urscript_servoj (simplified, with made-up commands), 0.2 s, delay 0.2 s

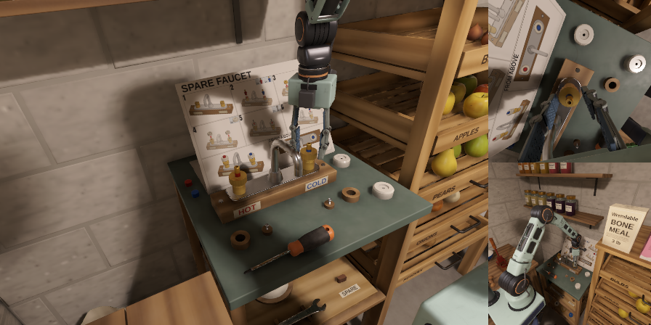R joints -7 38 -14 102 13 42 38, 532 -33 105, 1 0 -100, -78 -62 -1, 52. Torso joints 402. Base. Camera 24 357 474, 78 -32 -54, -43 -90 -8
servoj([-0.1153, 0.6568, -0.2379, 1.7744, 0.2216, 0.7290, 0.6578])
rq_move(159)
set_torso([0.402])
set_base([0.000, 0.000, 0.0000])

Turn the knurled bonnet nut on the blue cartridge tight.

servoj([0.0631, 0.6430, -0.0031, 1.7729, 0.0037, 0.7168, -0.1247])
